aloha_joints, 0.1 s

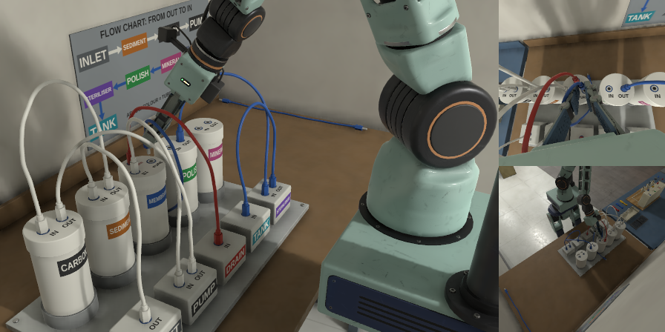R joints -39 22 -59 133 -89 -33 72, 513 -34 238, 56 15 -82, 27 -96 1, 14. Torso joints 431. Base. Camera -51 606 626, 43 -77 -48, -87 -50 1
[-0.688, 0.380, -1.023, 2.329, -1.547, -0.584, 1.249, 0.10, 0.431, 0.000, 0.000, 0.000]

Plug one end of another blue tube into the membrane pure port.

[-0.687, 0.382, -1.020, 2.331, -1.541, -0.586, 1.242, 0.00, 0.431, 0.000, 0.000, 0.000]
